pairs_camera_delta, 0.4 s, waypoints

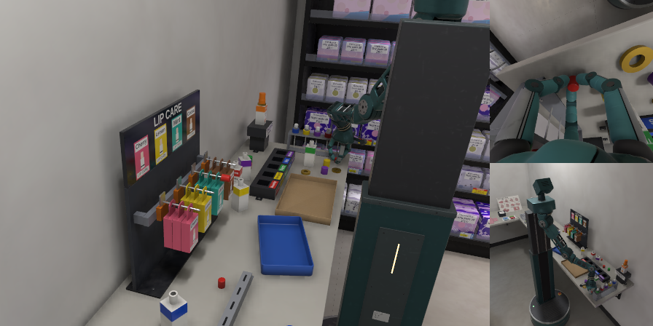R 411 -19 1777, -13 86 49, -91 9 -40, 14, tips 0 -12 152, 15 9 152, -13 8 152. Base. Camera 708, 5 -91 -41

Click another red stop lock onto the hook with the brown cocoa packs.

position x=-4 y=-139 z=-74 rotation rx=+4.1 ry=-2.7 rz=-0.8 grip=-13 thumb thumb_x=+0 thumb_y=+8 thumb_z=-4 index index_x=-10 index_y=-6 index_z=-5 middle middle_x=+10 middle_y=-6 middle_z=-5 | base forward=+0 left=+0 turn_left=+0.0
